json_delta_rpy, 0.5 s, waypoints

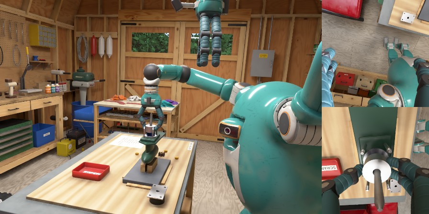R 453 -124 226, -1 2 -100, -98 20 2, 36, tips 0 -26 145, 12 26 146, -12 28 147. L 305 316 504, 0 0 -100, 0 -100 0, 126, tips 0 75 145, 12 -74 147, -12 -74 147. Base. Camera 384 862 485, 3 -98 -17, -100 -4 5

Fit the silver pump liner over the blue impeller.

{"right": {"position": {"x": 0.5, "y": -0.5, "z": -27.4}, "rotation": {"roll": 0.1, "pitch": 0.0, "yaw": 0.0}, "grip": 0.16, "thumb": {"thumb_x": 0.0, "thumb_y": 38.1, "thumb_z": -19.0}, "index": {"index_x": 0.0, "index_y": -30.2, "index_z": -12.2}, "middle": {"middle_x": 0.0, "middle_y": -34.1, "middle_z": -14.2}}, "left": {"position": {"x": 0.0, "y": 0.0, "z": -0.1}}, "base": {"forward": 0.0, "left": -0.2, "turn_left": 0.0}}
